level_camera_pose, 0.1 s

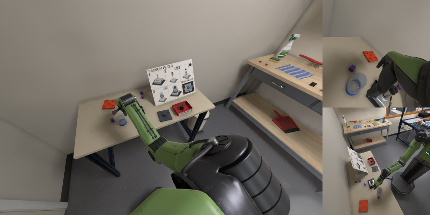R -269 574 493, -10 99 12, -64 -15 75, 51, tips 15 2 125, 15 92 126, 6 44 74, -10 40 66. Head -38 48. Camera 1544, 0 74 67, 100 0 0
R433644373490599512436485575051t500500500i500500500m500500500r500500500 E500500

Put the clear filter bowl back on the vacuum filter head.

R430646370496600505432494573051 E501500
